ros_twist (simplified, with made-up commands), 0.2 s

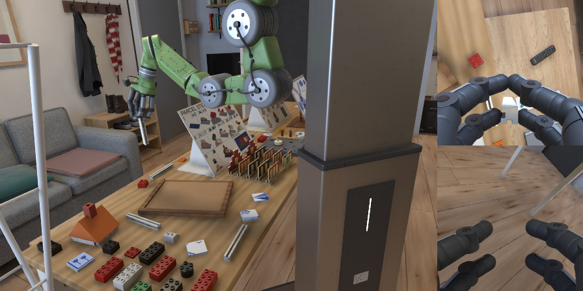R 322 -363 636, 88 -22 -42, 5 -84 55, 29, tips 18 -23 147, 18 22 147, -18 22 147, -18 -22 147. L 429 518 1035, 10 35 -93, 82 50 28, 0, tips 19 4 146, 18 -9 146, -18 -15 146, -18 14 146. Base. Camera -685 506 1278, 91 -24 -34, -28 -96 -7

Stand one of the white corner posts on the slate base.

right_twist: {linear: {x: 0.000, y: 0.002, z: 0.001}, angular: {x: 0.00, y: 0.00, z: 0.00}}
right_gripper: {position: 0.030}
right_thumb: {thumb_x: 0.000, thumb_y: 0.000, thumb_z: 0.000}
right_index: {index_x: 0.000, index_y: 0.000, index_z: 0.000}
right_middle: {middle_x: 0.000, middle_y: 0.000, middle_z: 0.000}
right_ring: {ring_x: 0.000, ring_y: 0.000, ring_z: 0.000}
left_twist: {linear: {x: 0.184, y: -0.248, z: 0.147}, angular: {x: 0.13, y: -0.13, z: 0.17}}
left_gripper: {position: 0.000}
left_thumb: {thumb_x: 0.000, thumb_y: 0.000, thumb_z: 0.000}
left_index: {index_x: 0.000, index_y: 0.000, index_z: 0.000}
left_middle: {middle_x: 0.000, middle_y: 0.000, middle_z: 0.000}
left_ring: {ring_x: 0.000, ring_y: 0.000, ring_z: 0.000}
cmd_vel: {linear: {x: 0.000, y: 0.000}, angular: {z: 0.00}}
